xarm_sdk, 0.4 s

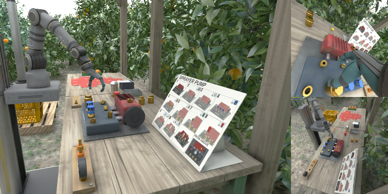R 384 -273 159, -7 7 -100, 80 -59 -10, 60, tips 12 3 104, 20 76 105, 6 75 105. Base. Camera 265 -1363 412, 35 90 -27, 94 -35 3
arm.set_servo_cartesian([384.0, -273.1, 158.8, -174.4, -0.7, 53.9])
arm.set_gripper_position(631)
arm.move_thumb(12.0, 3.0, 104.0)
arm.move_index(20.3, 75.7, 105.3)
arm.move_middle(6.0, 75.3, 105.1)
base.move(0.0, 0.0, 0.0)

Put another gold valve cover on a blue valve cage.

arm.set_servo_cartesian([490.9, -227.6, 161.2, -176.7, -0.4, 63.3])
arm.move_thumb(12.6, 2.9, 104.5)
arm.move_index(20.1, 76.4, 105.2)
arm.move_middle(6.1, 75.5, 104.7)
base.move(0.1, 0.2, 0.0)
